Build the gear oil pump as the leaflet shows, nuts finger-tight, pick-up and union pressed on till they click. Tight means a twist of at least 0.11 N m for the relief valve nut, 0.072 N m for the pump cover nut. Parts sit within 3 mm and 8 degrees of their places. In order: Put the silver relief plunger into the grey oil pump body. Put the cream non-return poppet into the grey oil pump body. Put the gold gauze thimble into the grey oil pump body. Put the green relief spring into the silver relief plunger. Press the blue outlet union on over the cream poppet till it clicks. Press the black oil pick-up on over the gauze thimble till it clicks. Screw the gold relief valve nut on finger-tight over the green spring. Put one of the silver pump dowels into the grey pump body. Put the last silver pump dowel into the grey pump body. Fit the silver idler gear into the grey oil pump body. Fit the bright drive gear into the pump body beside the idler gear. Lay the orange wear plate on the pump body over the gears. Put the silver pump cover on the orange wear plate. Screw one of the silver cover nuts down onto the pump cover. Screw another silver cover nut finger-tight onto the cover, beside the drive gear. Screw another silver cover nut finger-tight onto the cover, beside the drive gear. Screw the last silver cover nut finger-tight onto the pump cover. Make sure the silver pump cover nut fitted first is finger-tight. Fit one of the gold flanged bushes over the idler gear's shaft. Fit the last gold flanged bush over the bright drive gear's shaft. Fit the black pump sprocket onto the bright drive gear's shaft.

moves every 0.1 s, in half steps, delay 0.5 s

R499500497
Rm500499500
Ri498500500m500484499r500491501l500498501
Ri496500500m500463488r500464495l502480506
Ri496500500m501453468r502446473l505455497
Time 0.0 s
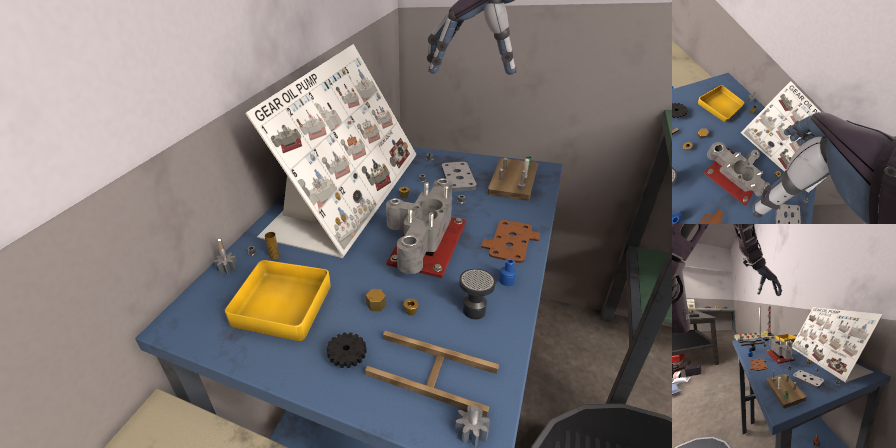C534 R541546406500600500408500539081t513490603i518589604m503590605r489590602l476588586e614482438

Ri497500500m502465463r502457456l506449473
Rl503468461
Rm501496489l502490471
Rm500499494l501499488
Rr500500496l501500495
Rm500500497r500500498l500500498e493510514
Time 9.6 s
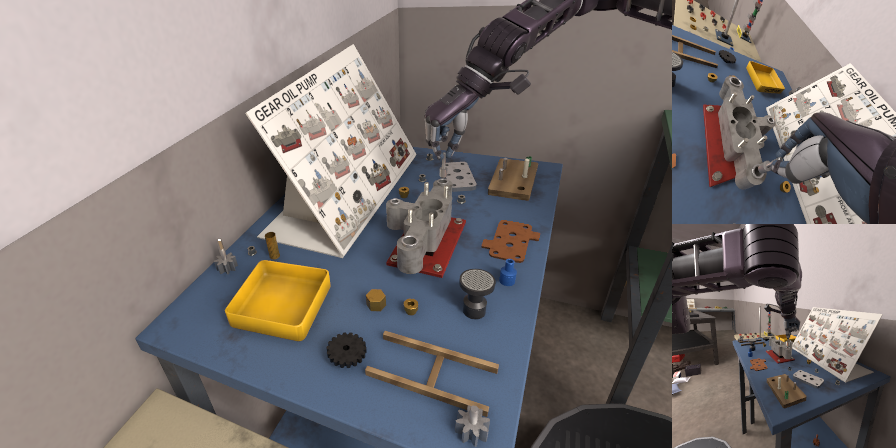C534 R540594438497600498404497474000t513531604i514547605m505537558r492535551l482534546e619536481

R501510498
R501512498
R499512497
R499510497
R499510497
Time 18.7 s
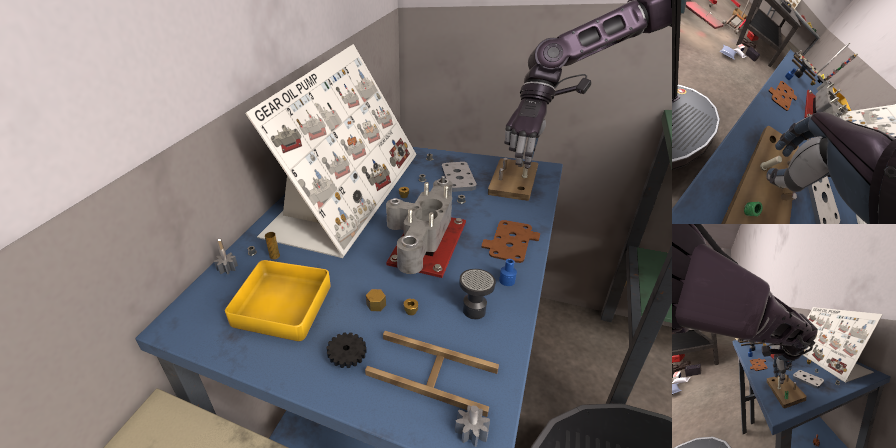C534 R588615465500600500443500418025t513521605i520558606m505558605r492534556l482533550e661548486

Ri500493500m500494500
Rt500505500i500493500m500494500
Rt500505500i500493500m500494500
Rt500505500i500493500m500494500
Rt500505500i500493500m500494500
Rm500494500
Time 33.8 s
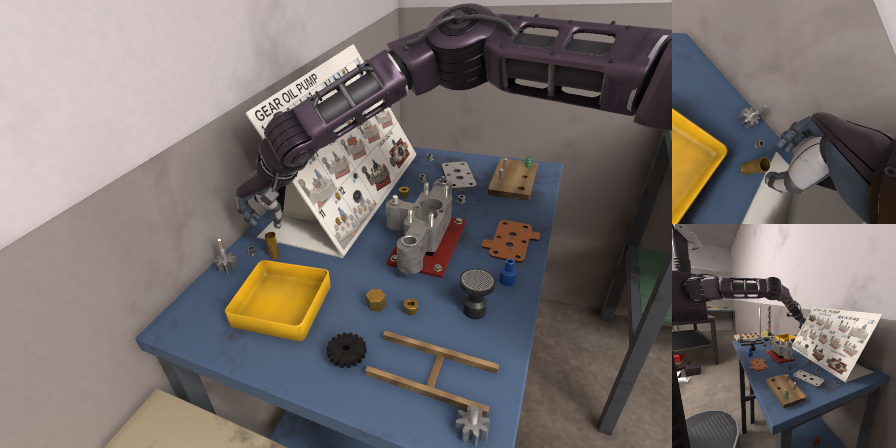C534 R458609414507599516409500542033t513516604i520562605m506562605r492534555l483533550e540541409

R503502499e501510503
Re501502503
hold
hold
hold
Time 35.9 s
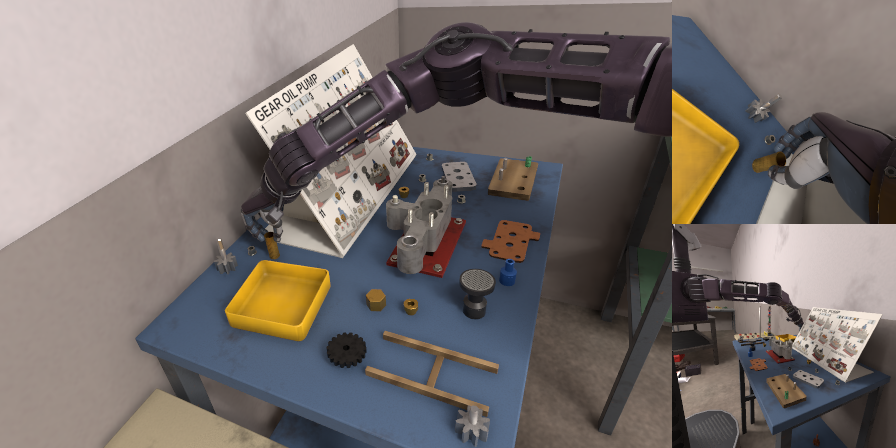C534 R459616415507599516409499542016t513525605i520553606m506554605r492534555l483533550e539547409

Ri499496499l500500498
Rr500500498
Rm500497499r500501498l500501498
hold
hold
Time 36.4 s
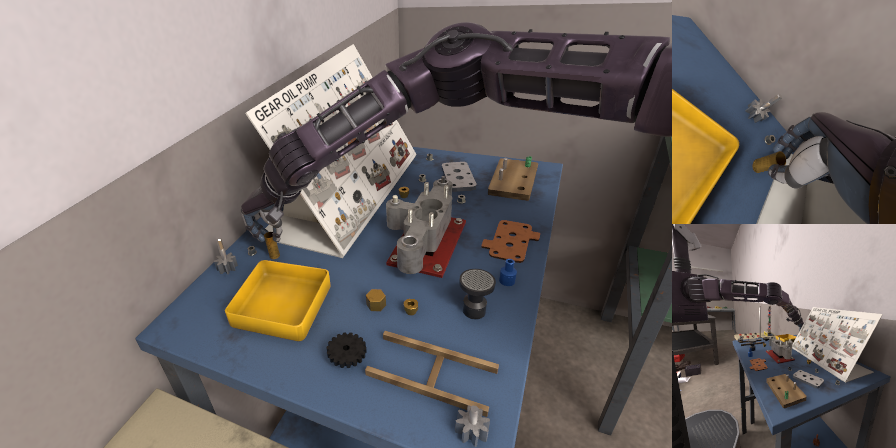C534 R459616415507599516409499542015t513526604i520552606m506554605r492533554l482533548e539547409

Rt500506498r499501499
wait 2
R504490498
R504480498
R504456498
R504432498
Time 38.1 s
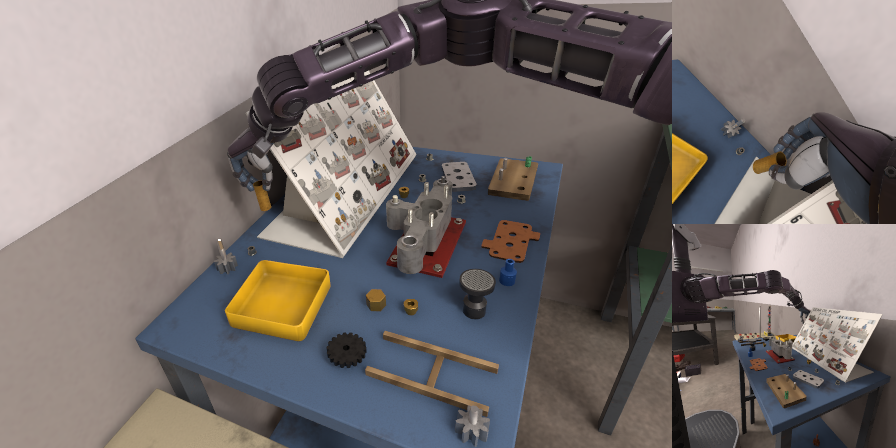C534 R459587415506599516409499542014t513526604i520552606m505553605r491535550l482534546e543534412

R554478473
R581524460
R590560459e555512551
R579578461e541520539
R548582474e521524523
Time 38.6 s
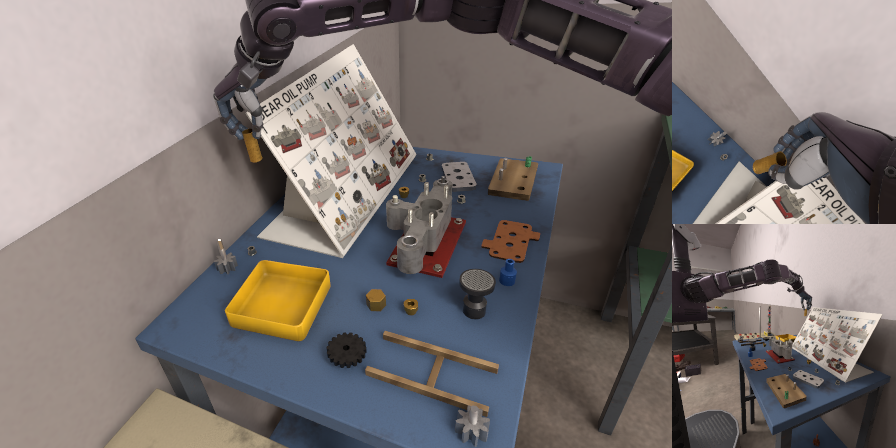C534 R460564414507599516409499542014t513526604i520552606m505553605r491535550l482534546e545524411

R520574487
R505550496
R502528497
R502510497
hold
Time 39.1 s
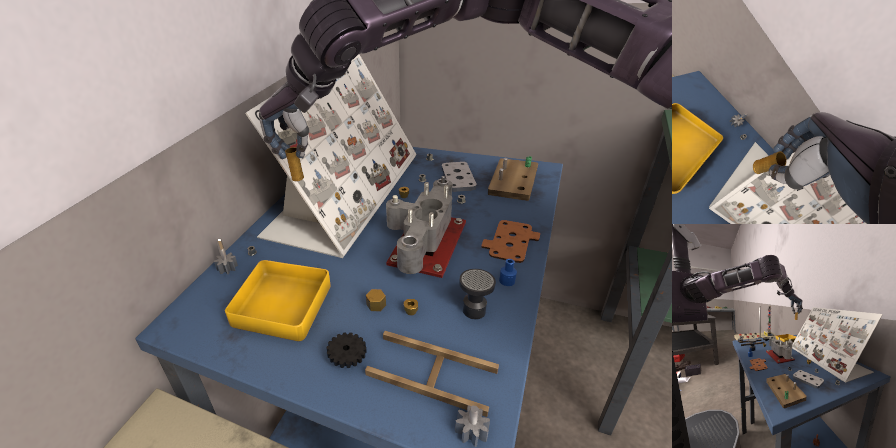C534 R478574406506598516409498542014t513526604i520552606m505553605r491535550l482534546e556524420

hold
B500500499
B497505491
B491513475
B486522458
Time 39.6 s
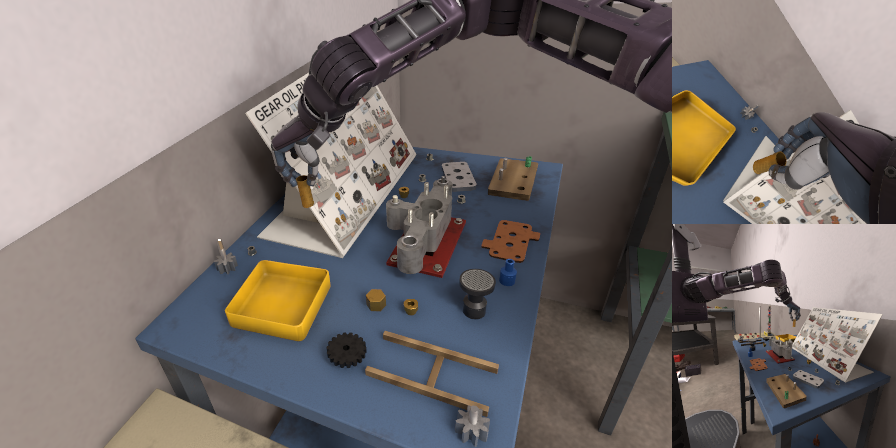C534 R479583405507598516409499542014t513526604i520552606m505553605r491535550l482534546e556528422

Rt500506499i499495498l500500499 B482530445
B479535437
B478537433
B479535435
B482530442
B486523455
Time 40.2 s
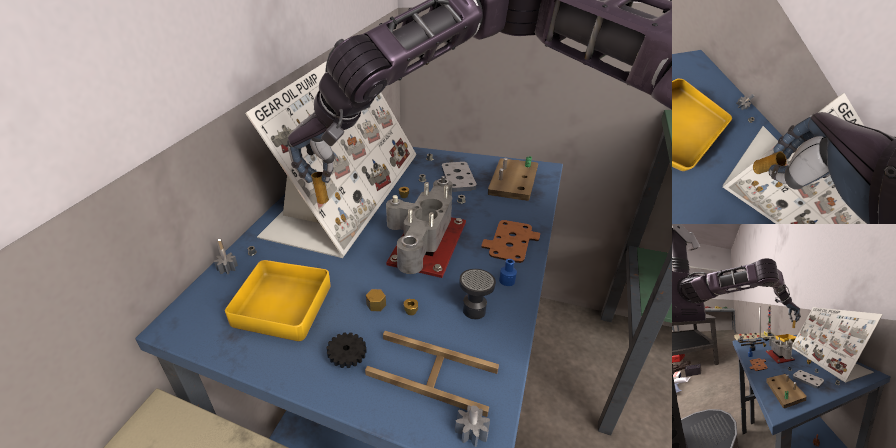C534 R488583409508599515412500548014t513526604i520552606m505553605r491535550l482534546e566528420

B491515471
hold
hold
hold
hold
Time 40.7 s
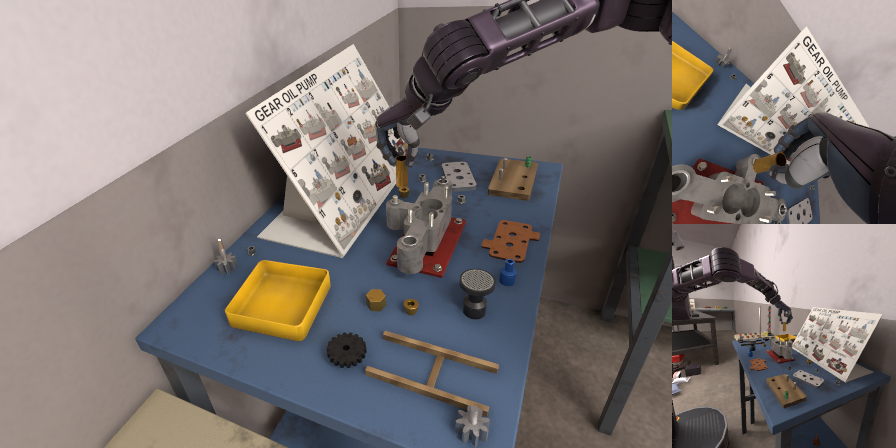C534 R521583415511598513426499567014t512525605i520551605m505552605r491535550l482534545e599528408

hold
hold
hold
Rt502507498i499497499
R501500498
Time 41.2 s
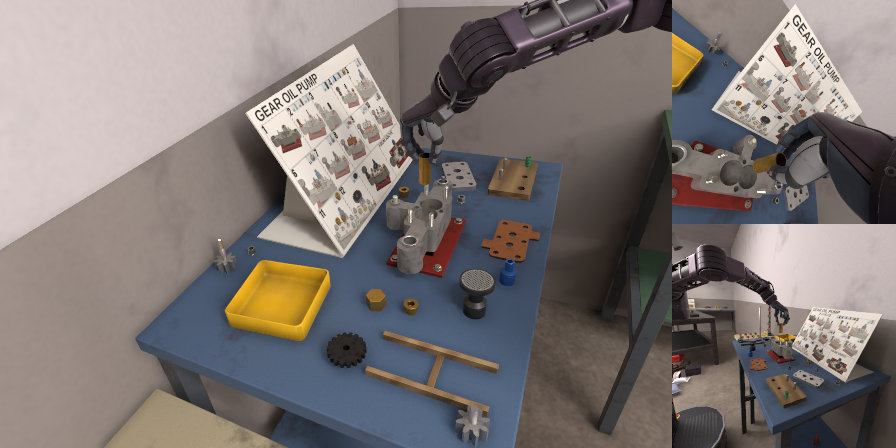C534 R528583417512599512430500571014t512525605i520551605m505552605r491535550l482534545e606528405

hold
hold
R507498486500494500500
R514498468500482500500
R521500435500458500500
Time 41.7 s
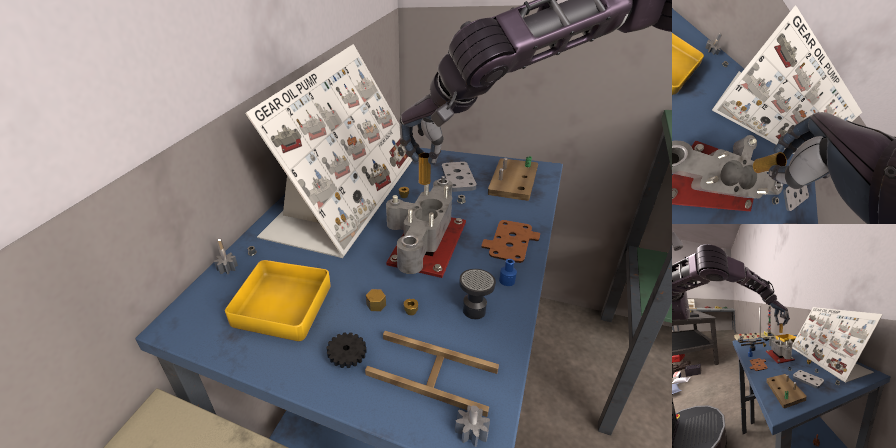C534 R528583416512599513429499571014t512525605i520551605m505552605r491535550l482534545e606528405

R518506408500438500500
R483526402498422499500
R445548416498420499500e464514496
R436554445498438499500e452512492
R451542472500464500500
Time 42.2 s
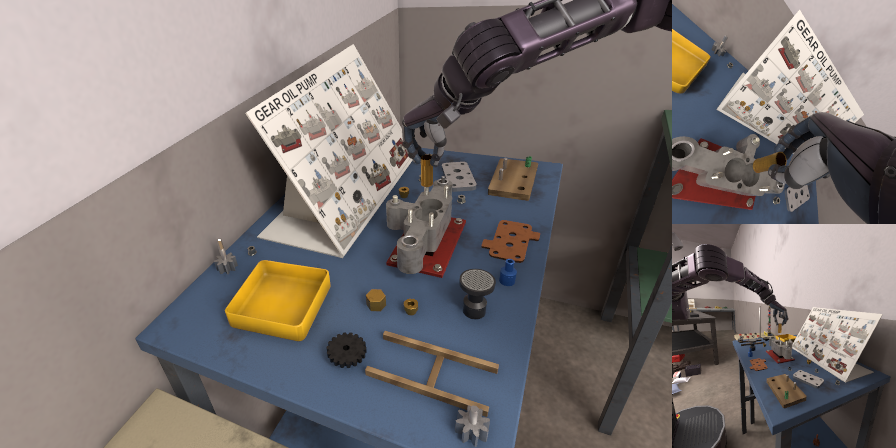C534 R529583414511599513426499567014t513525604i519552605m505552605r491535550l482534545e608528406

R475522491499484502500t500506498
hold
hold
hold
hold
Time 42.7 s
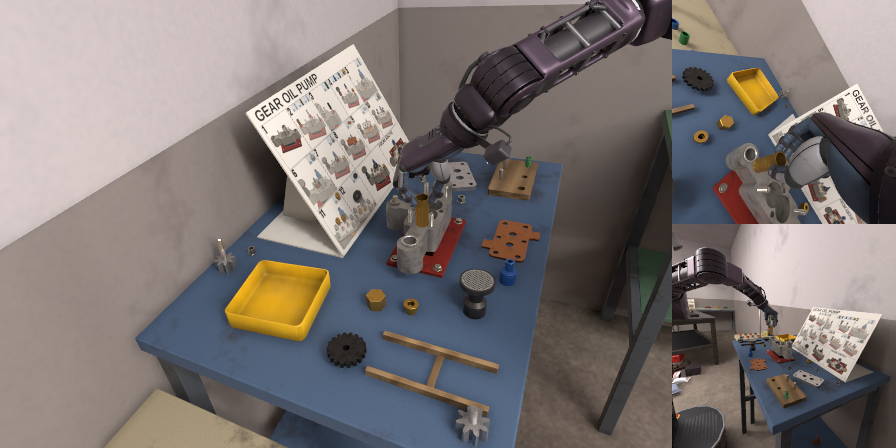C534 R523591394503598517401500515014t513525604i519552605m505552605r491535550l482534545e606531406

R501500498499500502500
R502502501495500504500
R502504501
R500506500496500502500
R499506497
R501508496
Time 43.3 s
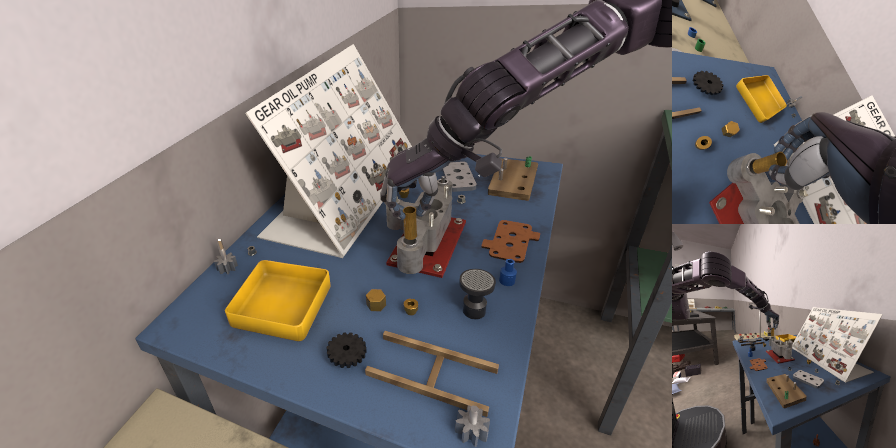C534 R519594393501599517400500508014t513525604i519552605m505552605r491535550l482534545e603532406

R502508497t499507499
R501508498
R501506498
hold
hold
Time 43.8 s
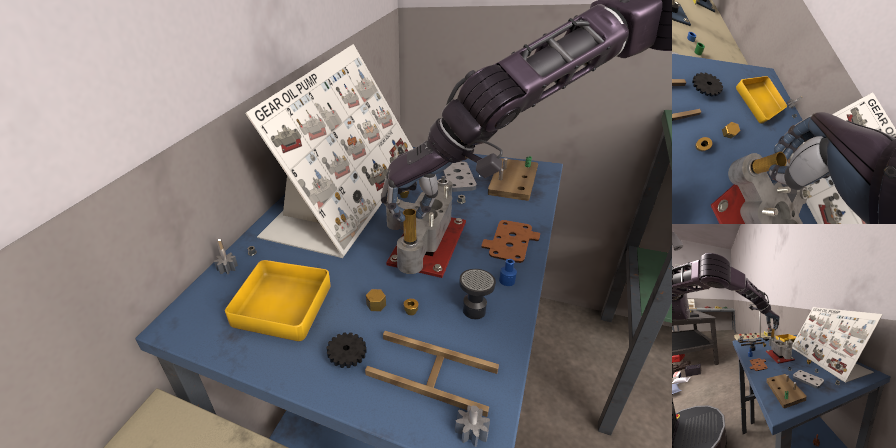C534 R519595394499599514400498508014t513525604i519552605m505552605r491535550l482534545e605534406

hold
R499500497
R499502497
R499506497
R501508498
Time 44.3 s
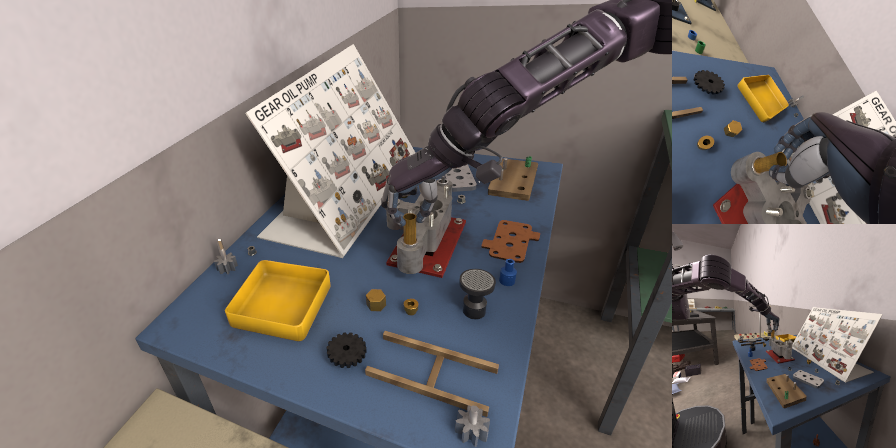C534 R520597394499599514400498508014t511525605i519552605m505553605r491535550l482534545e604535406

R501510498t502506498
R502510497
R501512496
R501512496
R501510498
R501510498
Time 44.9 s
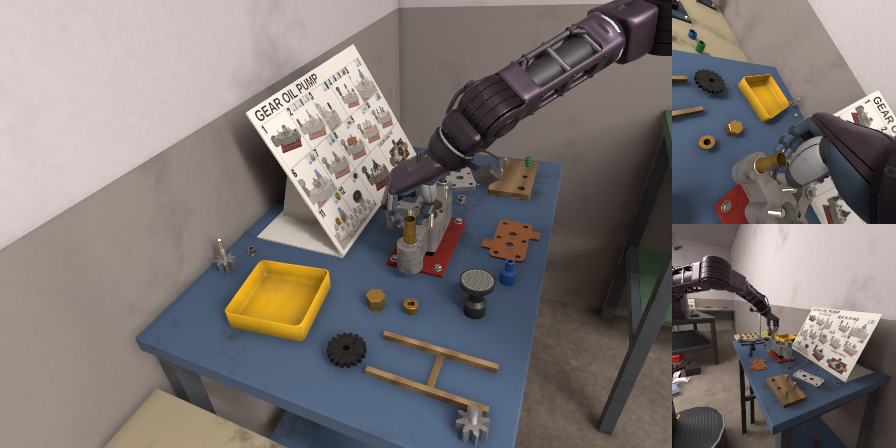C534 R519598394499599513400498508014t511525605i519552605m505553605r491535550l482534545e604535406

R501512498
R499512497
R499510497
R499510497
R502508497
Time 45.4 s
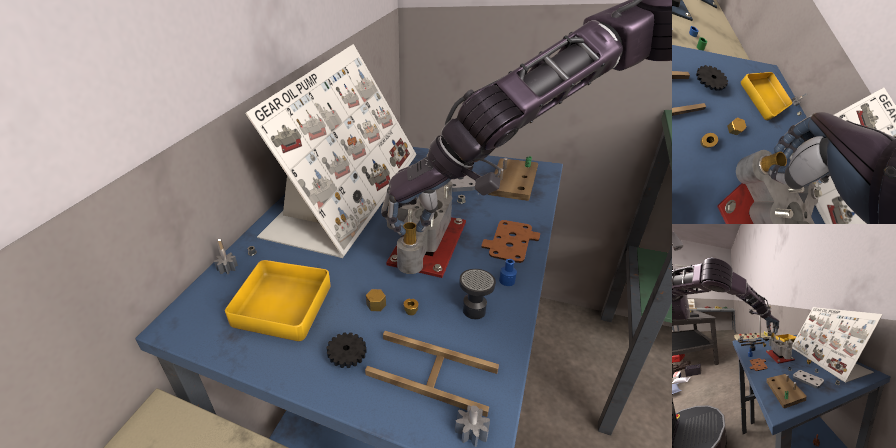C534 R519601394499599514400498508014t513525604i519552605m505552605r491535550l482534545e604537406

hold
Rt500507499
hold
hold
Rt500505499i500497500
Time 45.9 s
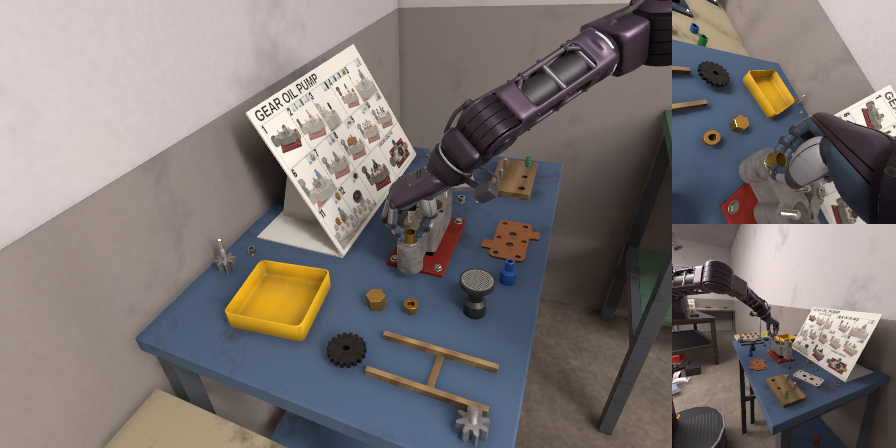C534 R519605394499599514400498508014t513525604i519552605m505552605r491535550l482534545e603538406

Rt500502500i500499500m500499500
Rt500499500i500501500m500501500
Rt500497500i500503500m500503500
Rt500495500i500505500m500505500
hold
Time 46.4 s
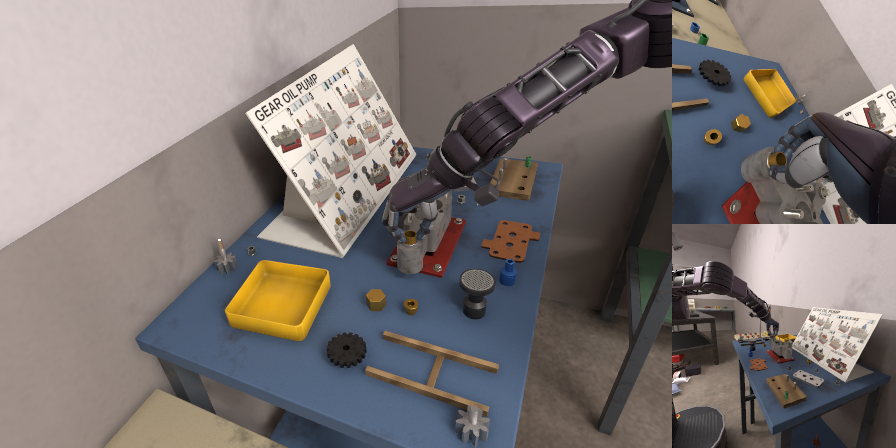C534 R520605394499599514400498508014t512525605i519552605m505552605r491535550l482534545e603539406

Ri500503500m500503500r500500502l500500501
Ri500502500m500502500r500500503
Rl501498503
hold
Ri500501500r500500502l501499502
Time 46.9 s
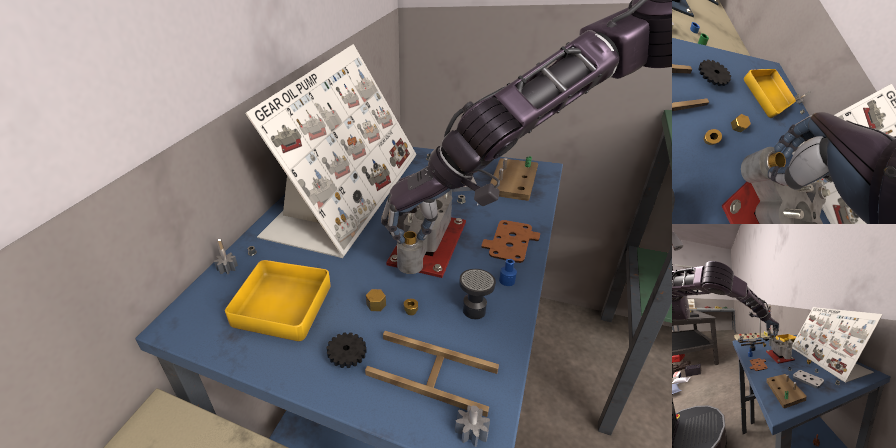C534 R520605394499599514400498508020t512522605i520555605m505555605r491535550l482534545e603539406

Rl500500501
R499496497l500500501
R499482497r500499501l500500501
R507464497500502500500
R538460494500514500500e534480506
R574464494499526502500r500500501l500501501e566486513
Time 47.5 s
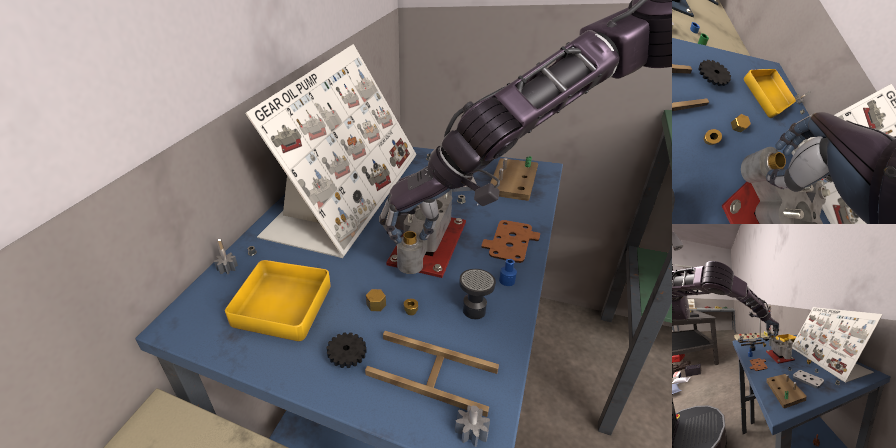C534 R520605394499599514400498508027t512520605i520559605m505559605r491535554l482532548e603539406

R603478518496538502500
R612490548495546504500
R603498580496546502500
R586500598496542502500
R578500607496540499500
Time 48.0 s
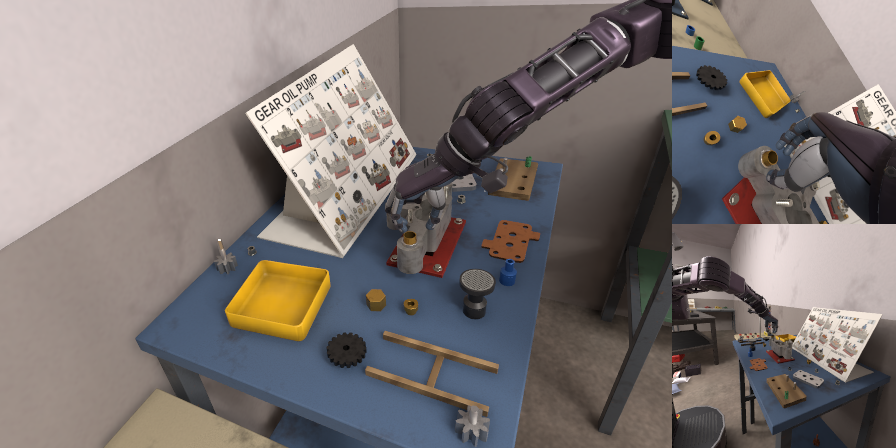C534 R524599393500599513401498514027t512519605i520559605m505559605r491534555l482532549e606536407

R575500607497538501500
R574500606497538501500
R574500606496538502500
R575498607496538502500
R575498607499538502500
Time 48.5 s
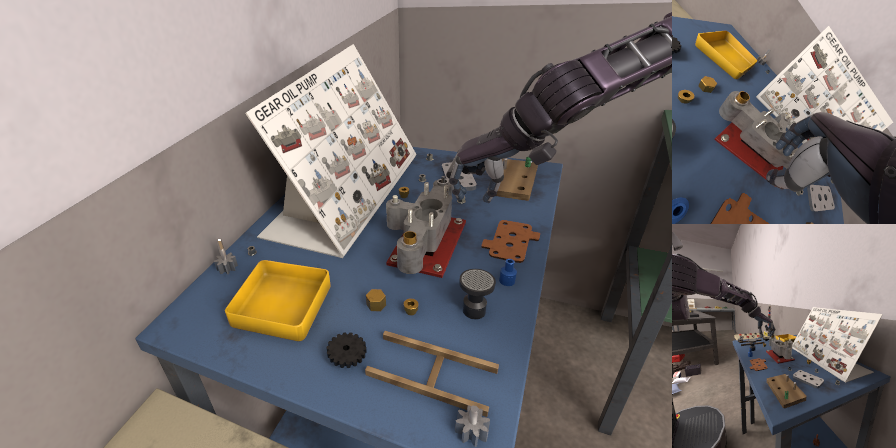C534 R549597410501600509413496549027t512519605i520559605m505559605r491534556l482533550e632541409

R574498606499538502500
R572502605499538502500
R574516606497538501500
R574534606497538501500
R568554600499536502500
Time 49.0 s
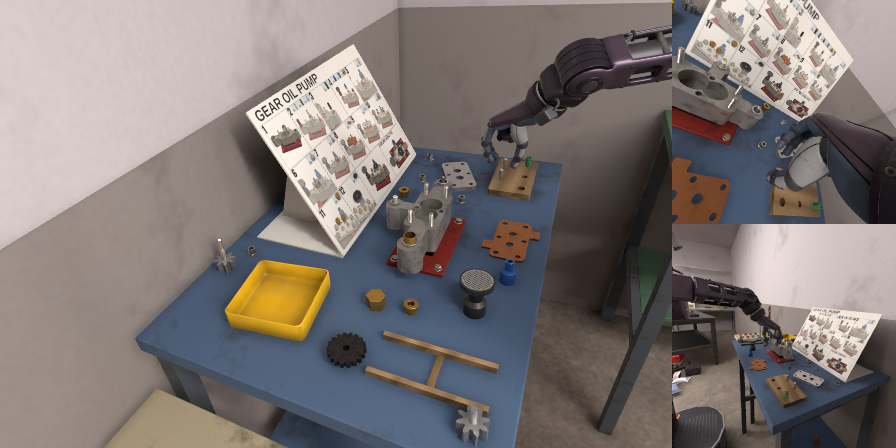C534 R570597440501600504436498577027t512519605i520559605m505559605r491534556l482533550e650547405

R558564586499532502500
R541554558500522500500
R521532533502512501500
R507514512
hold
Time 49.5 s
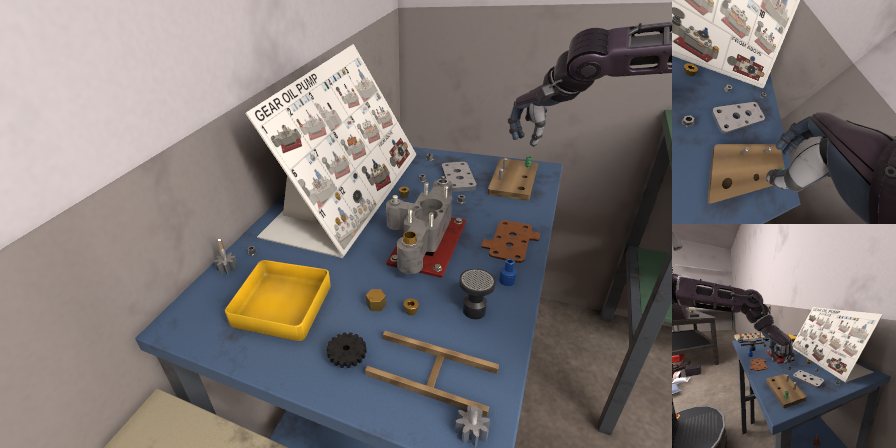C534 R586602464501600501461500592027t512519605i520559605m505559605r491534556l482533550e652548405

hold
hold
hold
hold
R495500497
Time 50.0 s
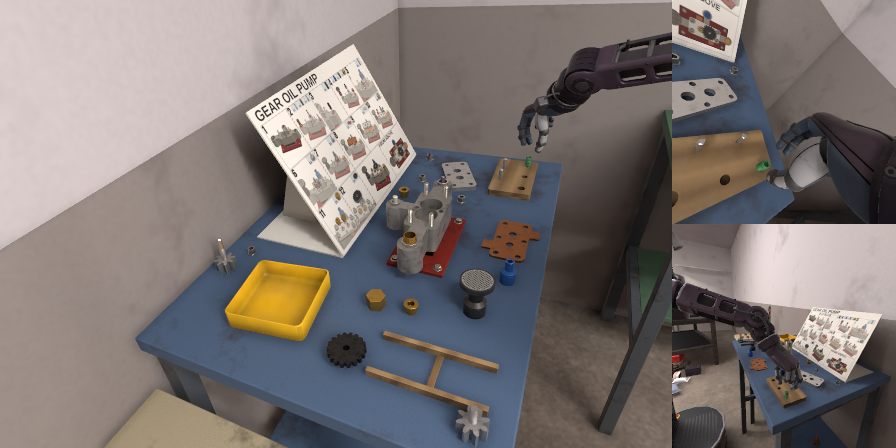C534 R594612476500600500474500597027t512519605i520559605m505559605r491534556l482533550e646548407

hold
hold
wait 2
Rt501497500i500504501m500497498
Rt500488501i498514502m499486489
Rt500478500i496523500m499478473
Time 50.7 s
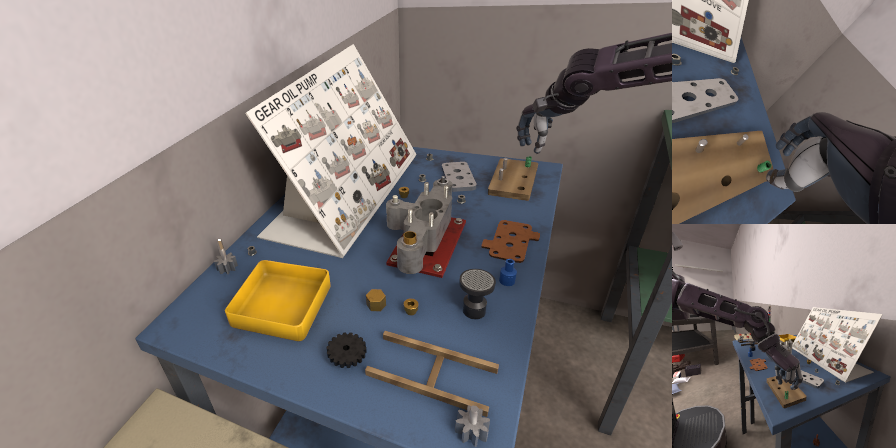C534 R593612476500600500474500597027t512519605i520559605m505559605r491534556l482533550e646548407

Rt500475498i496524497m500483468
Rt501481497i495516496m501492474
Rm501499484
Rm501499492
Rm500500495
Rm500500498
Rt500514501i500486502
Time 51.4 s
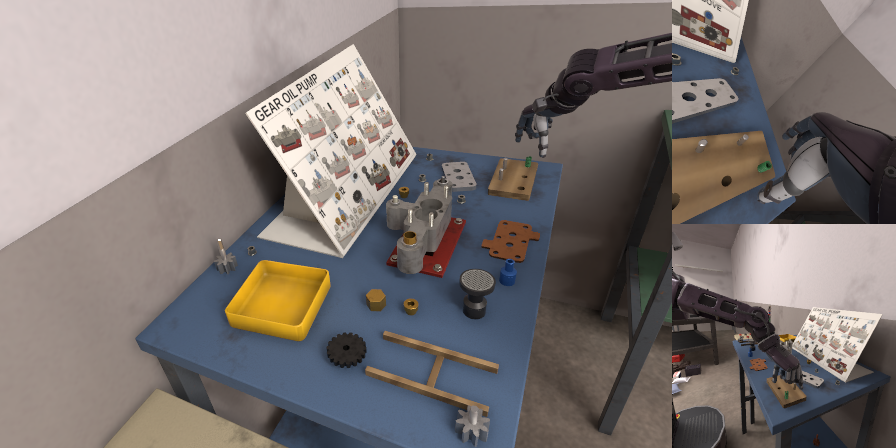C534 R594612476500600500474500597052t512496605i516584605m504537575r491534556l482533550e646548407

Rt500517502i500482502
Rt500515501i500484501
Rt500513500i500488500
Rt500513500i500488500
Rt500509500
Rt500508499i500492499m500500499r500500499
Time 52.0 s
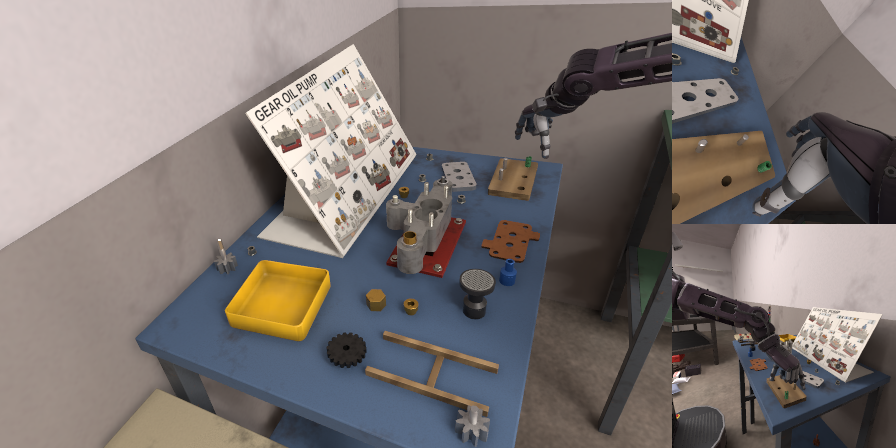C534 R594612476500600500474500597056t513493604i513586604m505537563r491534556l482533550e646548407

Rt500502500i500496500m500500499r500499500
Rt500503500m500500501
Rt500506499i500494499m500500501
Rt499500500i499500500
Rt499500500
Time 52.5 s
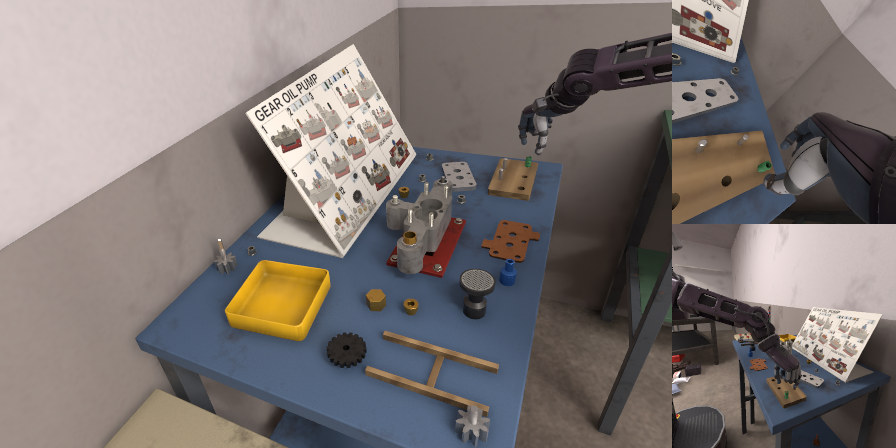C534 R594612476500600500474500597022t513515605i513562605m505537563r491534556l482533550e646548407

Ri500503501
Ri500501500
R499500497
R499504497
R499510497
R499518497
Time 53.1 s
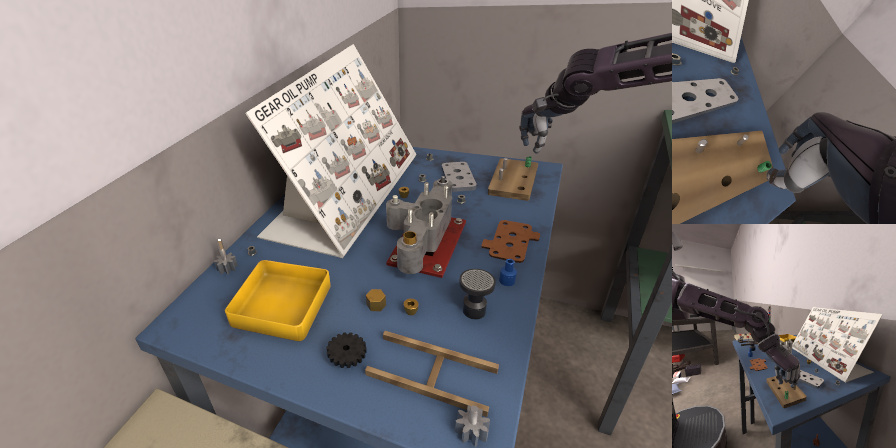C534 R594612476500600500474500597015t512520604i512558605m505537563r491533556l482533550e646548407

R499524497
R501526498
R501524498
R498516499
R498508496
hold
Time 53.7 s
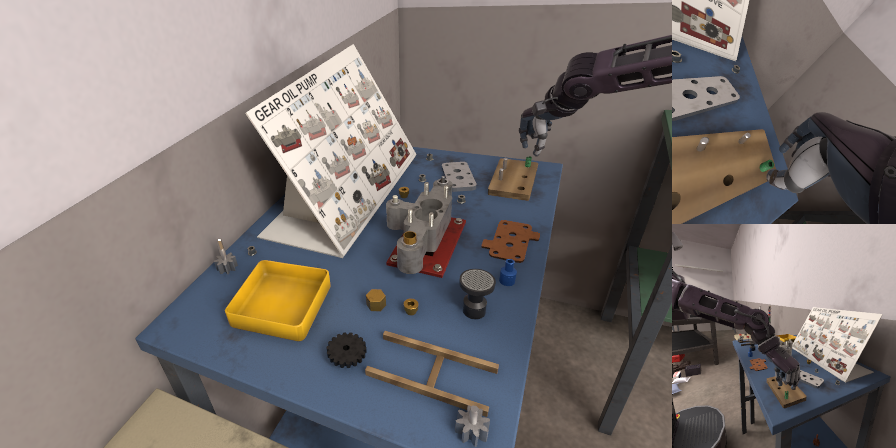C534 R593614476500600500474500597015t512520604i513559605m505537563r491533556l482533550e645549407

hold
R501498498
hold
Rt500505500i500496500
R500500500500502500500
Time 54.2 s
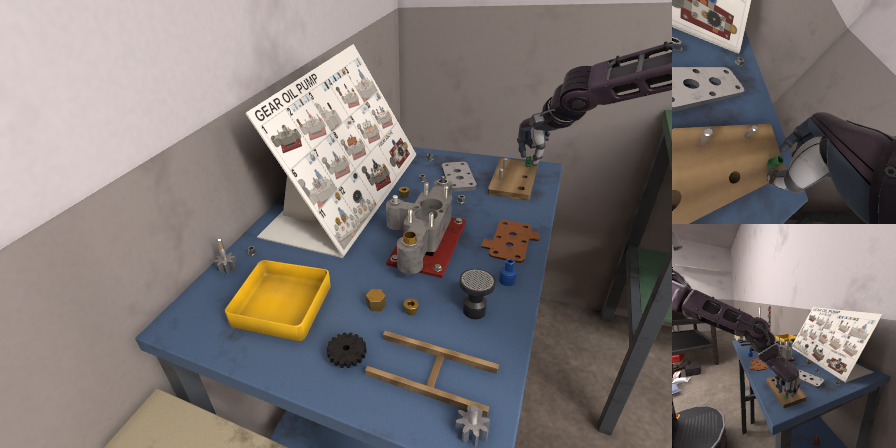C534 R593619476500600500474500597015t512520604i513559605m505537563r491533556l482533550e643549407

R502502501t500505500i500495500
R502500501t500504500i500495500
Rt500504500i500495500
Rt500504500i500495500
Rt500504500i500495500
Rt500504500i501495500
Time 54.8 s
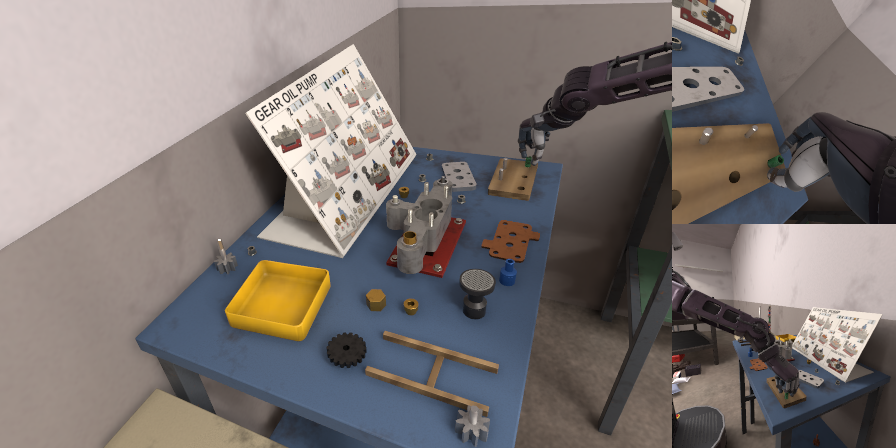C534 R594619476500600500474500597011t512523604i513556605m505537563r491533556l482533550e643549407

Rt501503499i501496499m500500499
R499500497t501504498i501496498m500500497r500500498l500500498
Rt501507498i501493498
Rm500500497r500500497
Rm500500497l501501498
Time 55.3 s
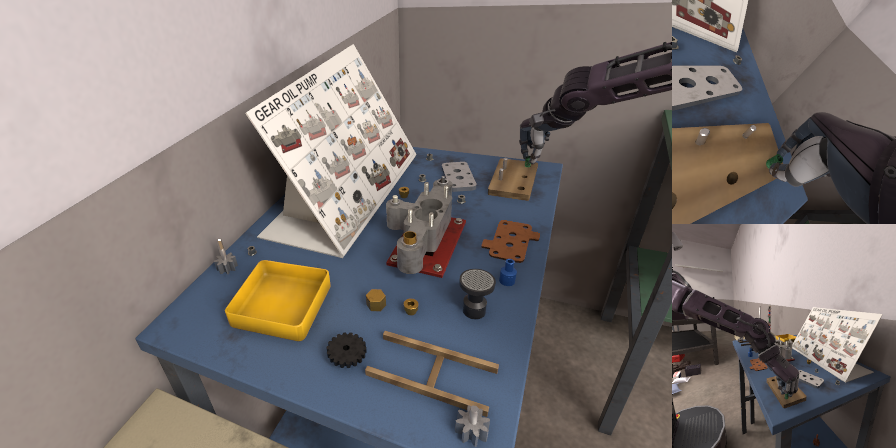C534 R594620476500600500475500597003t512528605i513550606m505537563r491533556l482533550e643549408

hold
hold
R499494497r500501499
R499484497
R499462497
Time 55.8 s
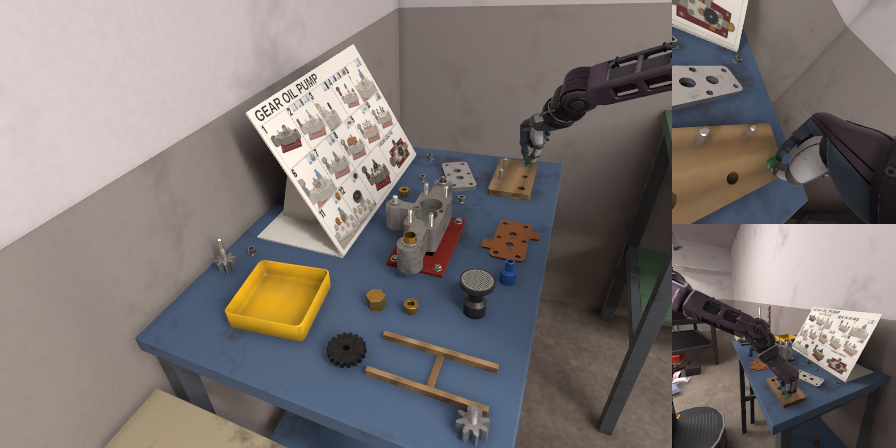C534 R594620476500600500475500597001t513529604i513548606m505537560r491533554l482533548e642549408

R496440495
R481422485500498500500
R461414472500494500500
R433412456501488498500
R412418441503484499500
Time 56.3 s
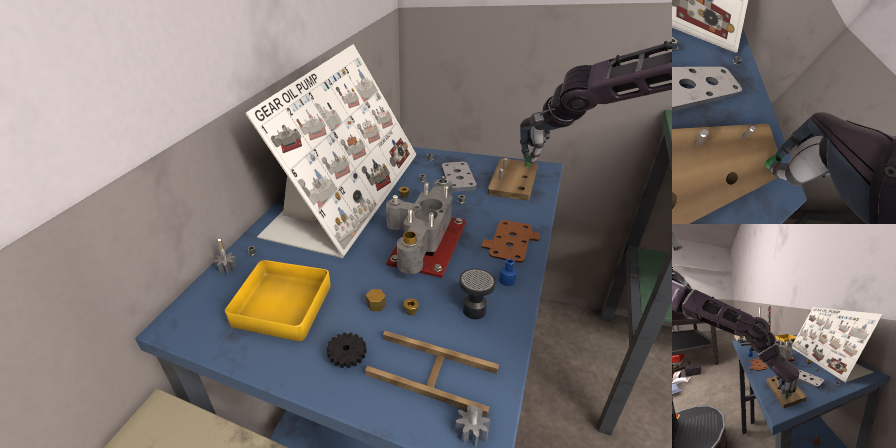C534 R594619476500600500475500597001t513529605i513548606m505537558r492534552l482534546e643549407

R398438433503482499500
R394458428503480499500e456478509
R394480425501480498500e446478510
R393492422501480498500e441480509
R396498422503480499500e438484507
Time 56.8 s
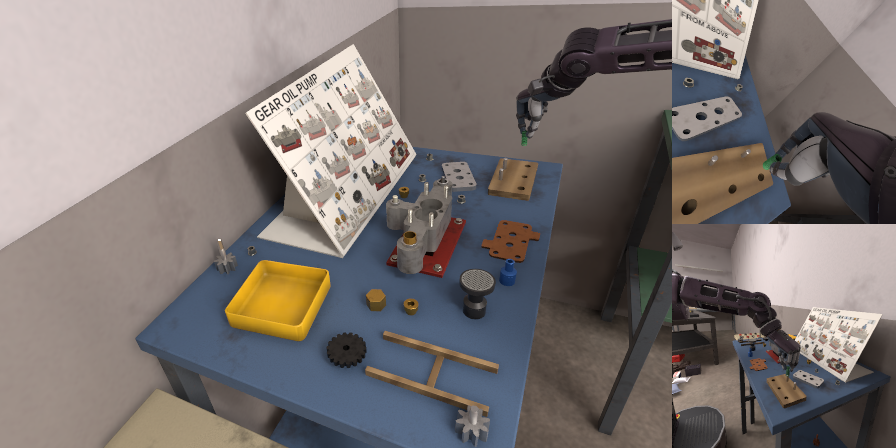C534 R587600472500600501471499596001t513529605i513548606m505537558r492534552l482534546e646547407

R401500425503480499500
R414508431502482501500
R428516443500486500500
R455524463500490500500
R477526480
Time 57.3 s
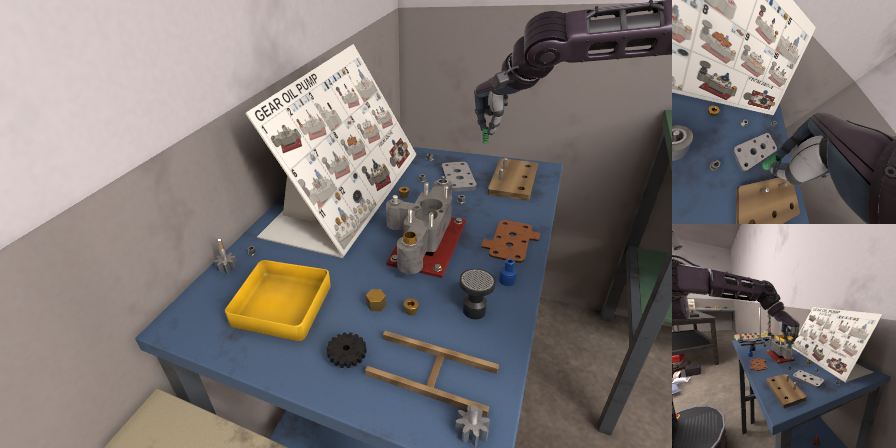C534 R561591454501600503456497590001t513529605i513548606m505537558r492534552l482534546e635542409

R494520491
hold
hold
hold
hold
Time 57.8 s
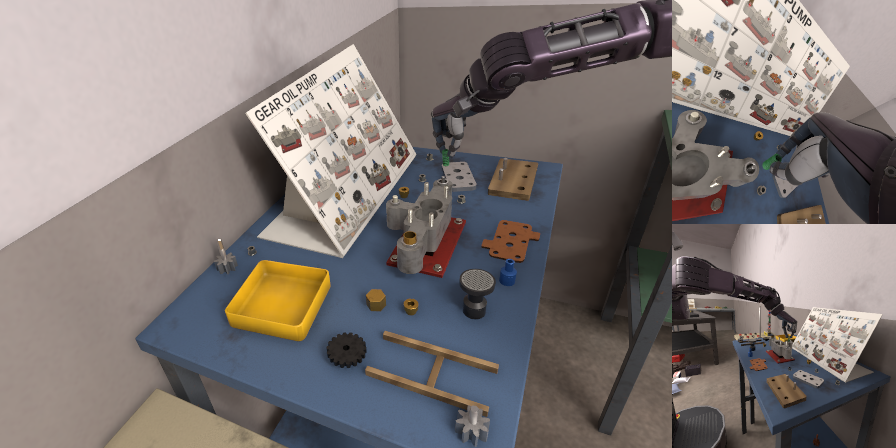C534 R541594439501600505444496583001t513529605i513548606m505537558r492534552l482534546e621540409

hold
R503496499
hold
hold
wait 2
R502500497499500504500
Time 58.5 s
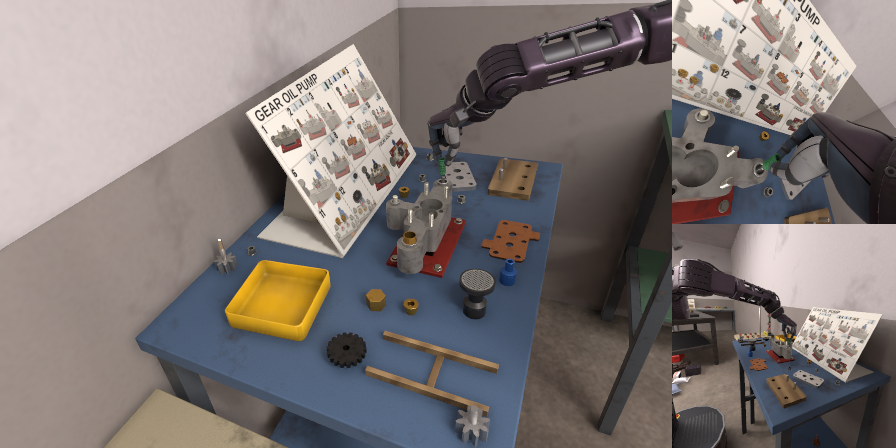C534 R540596438500600505443496582001t513529605i513548606m505537558r492534552l482534546e620541409

R504502498499500509500
R507502497498500511500
R506502499498500511500
R504504498
R501508498499500504500
R499510497
R499512497
